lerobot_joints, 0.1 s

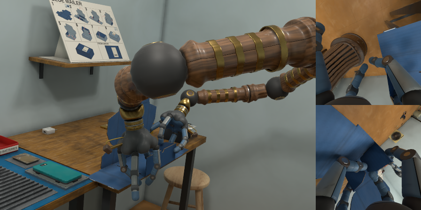R joints 53 59 -98 86 108 -54 -71, 688 -75 849, 1 79 -61, 2 61 79, 12, tips 0 -18 171, 74 2 180, 1 13 166, -88 0 182. L joints 50 77 -110 100 87 -76 -105, 585 223 827, -22 -10 -97, 88 39 -25, 11, tips 0 15 179, 140 0 161, 0 -15 179, -143 -5 159. Torso joints 372. Base. Camera 78 1113 1309, 47 -86 -21, -86 -50 11
{"right_j1.pos": 53.0, "right_j2.pos": 58.6, "right_j3.pos": -98.3, "right_j4.pos": 86.0, "right_j5.pos": 108.2, "right_j6.pos": -54.1, "right_j7.pos": -71.4, "right_grip.pos": 6, "right_thumb_x.pos": 0.0, "right_thumb_y.pos": -17.8, "right_thumb_z.pos": 170.6, "right_index_x.pos": 74.1, "right_index_y.pos": 2.1, "right_index_z.pos": 180.1, "right_middle_x.pos": 1.3, "right_middle_y.pos": 13.4, "right_middle_z.pos": 165.7, "right_ring_x.pos": -87.7, "right_ring_y.pos": 0.4, "right_ring_z.pos": 182.3, "left_j1.pos": 50.4, "left_j2.pos": 77.1, "left_j3.pos": -110.3, "left_j4.pos": 100.3, "left_j5.pos": 87.3, "left_j6.pos": -75.8, "left_j7.pos": -105.0, "left_grip.pos": 5, "left_thumb_x.pos": 0.0, "left_thumb_y.pos": 15.2, "left_thumb_z.pos": 179.1, "left_index_x.pos": 140.0, "left_index_y.pos": -0.2, "left_index_z.pos": 160.7, "left_middle_x.pos": -0.3, "left_middle_y.pos": -15.1, "left_middle_z.pos": 179.2, "left_ring_x.pos": -142.8, "left_ring_y.pos": -5.0, "left_ring_z.pos": 159.0, "t1.pos": 372.5, "forward.pos": 0.0, "left.pos": 0.0, "turn_left.pos": 0.0}

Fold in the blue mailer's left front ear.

{"right_j1.pos": 53.2, "right_j2.pos": 58.4, "right_j3.pos": -98.5, "right_j4.pos": 86.2, "right_j5.pos": 107.7, "right_j6.pos": -53.3, "right_j7.pos": -71.1, "right_grip.pos": 4, "right_thumb_x.pos": 2.0, "right_thumb_y.pos": -16.9, "right_thumb_z.pos": 170.4, "right_index_x.pos": 42.9, "right_index_y.pos": -2.6, "right_index_z.pos": 176.2, "right_middle_x.pos": 2.2, "right_middle_y.pos": 11.4, "right_middle_z.pos": 164.9, "right_ring_x.pos": -66.0, "right_ring_y.pos": -3.0, "right_ring_z.pos": 183.2, "left_j1.pos": 50.4, "left_j2.pos": 77.2, "left_j3.pos": -110.2, "left_j4.pos": 100.0, "left_j5.pos": 87.5, "left_j6.pos": -75.9, "left_j7.pos": -105.6, "left_grip.pos": 6, "left_thumb_x.pos": 0.0, "left_thumb_y.pos": 15.2, "left_thumb_z.pos": 179.1, "left_index_x.pos": 140.1, "left_index_y.pos": -0.2, "left_index_z.pos": 160.6, "left_middle_x.pos": -0.3, "left_middle_y.pos": -15.0, "left_middle_z.pos": 179.3, "left_ring_x.pos": -140.8, "left_ring_y.pos": 1.0, "left_ring_z.pos": 160.0, "t1.pos": 372.2, "forward.pos": 0.0, "left.pos": 0.0, "turn_left.pos": 0.0}
